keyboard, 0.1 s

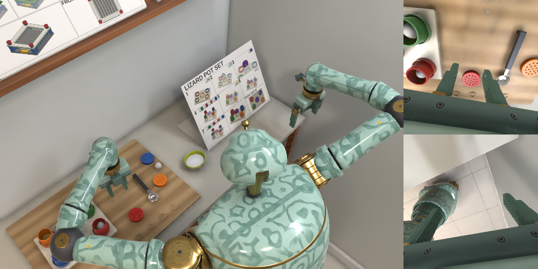R 391 1014 937, 0 100 -1, 81 0 58, 110. L -292 1096 666, 4 100 -6, 82 1 57, 43. Base. Camera 1199, 0 77 64, 100 0 0

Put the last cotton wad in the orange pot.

L> d15 f2 w19
